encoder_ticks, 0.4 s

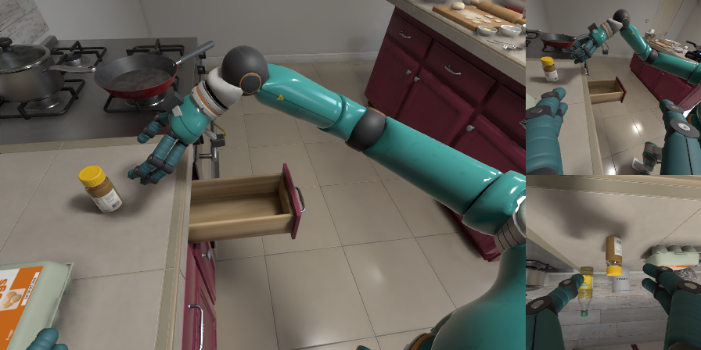R joints 104 44 -36 85 -107 68 94, 684 14 1036, 51 63 -59, -79 62 -2, 83, tips 0 -51 146, 12 49 147, -12 49 147. L joints 3 92 53 124 -37 50 -118, 416 210 1092, 36 -87 -34, -90 -42 14, 126, tips 0 75 145, 12 -74 147, -12 -74 147. Torso joints 352. Camera 317 156 1358, 39 -55 -74, -80 -60 3
3230,2553,1638,3013,830,2819,3120,83,0,-51,146,12,49,147,-12,49,147,2085,3095,2653,3456,1628,2615,710,126,0,75,145,12,-74,147,-12,-74,147,352

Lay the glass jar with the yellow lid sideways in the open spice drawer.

3229,2540,1634,2997,821,2807,3126,83,0,-51,146,12,49,147,-12,49,147,2085,3095,2652,3456,1629,2616,709,126,0,75,145,12,-74,147,-12,-74,147,352
